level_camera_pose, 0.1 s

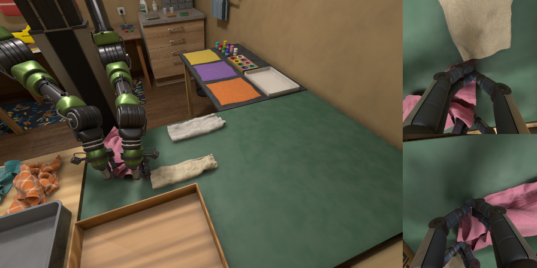R -361 576 390, -3 100 8, -31 -8 95, 0, tips 0 -6 145, 12 0 146, -12 5 148. L -244 582 391, 0 100 4, -10 4 -99, 0, tips 0 6 146, 12 -1 147, -12 -1 147. Base. Camera 600, -3 70 72, 100 4 0
R410644348497600508469492595000t500500500i500500500m500500500 L439646348500600504490504401000t500500500i500500500m500500500 B500500500

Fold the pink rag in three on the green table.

R410644347t500527482i500480488m500474485 L439644347500600504490504401000t500492497i500507497m500507497
